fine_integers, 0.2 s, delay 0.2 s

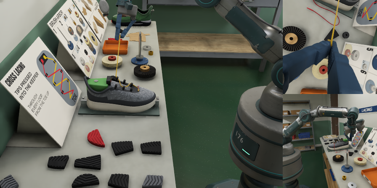R 536 -486 1036, 28 37 -89, 93 -32 17, 0. Base. Camera 849 650 1502, -29 -79 -54, -94 34 2
53563,-48637,103642,-23512,-17541,-6927,12,0,0,0

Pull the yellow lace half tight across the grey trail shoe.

53380,-49267,103801,-23613,-17500,-7048,0,3,3,0
